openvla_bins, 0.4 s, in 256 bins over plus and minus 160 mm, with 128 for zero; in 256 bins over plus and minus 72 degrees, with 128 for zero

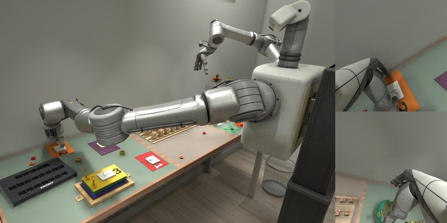R 198 -247 1357, -5 93 37, -31 -36 88, 104, tips 9 -10 133, 25 112 135, 7 113 135, -11 113 131. L -495 143 1044, 5 89 45, 67 30 -68, 36, tips 13 -15 127, 16 -88 128, 7 -47 80, -11 -44 71. Base. Camera 569, 5 -93 -36

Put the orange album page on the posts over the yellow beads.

128 128 128 128 128 128 255 128 128 128 128 128 128 128 128 128 128 128 128 128 132 130 128 128 128 91 128 128 128 128 128 128 128 128 128 128 128 128 128 128 128
